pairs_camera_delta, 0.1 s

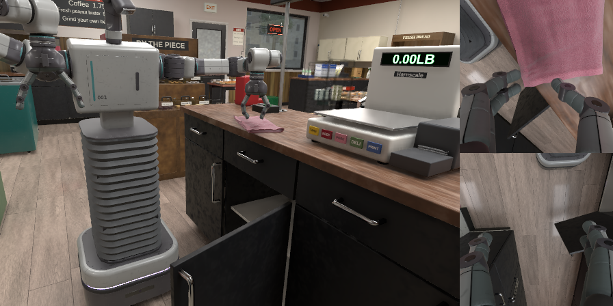R -504 -141 832, -3 95 29, 87 -12 49, 126, tips 0 -75 146, 12 74 147, -12 74 147. L 106 -162 1262, -3 95 30, 99 6 -9, 44, tips 0 31 146, 12 -30 146, -12 -30 147. Camera 1185, 3 -96 -30

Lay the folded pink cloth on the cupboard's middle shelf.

R: position x=+0 y=+0 z=+0 | L: position x=+5 y=-2 z=+1 rotation rx=-0.3 ry=+9.0 rz=+2.9 grip=+1 thumb thumb_x=+0 thumb_y=+0 thumb_z=+0 index index_x=+0 index_y=+0 index_z=+0 middle middle_x=+0 middle_y=+0 middle_z=+0
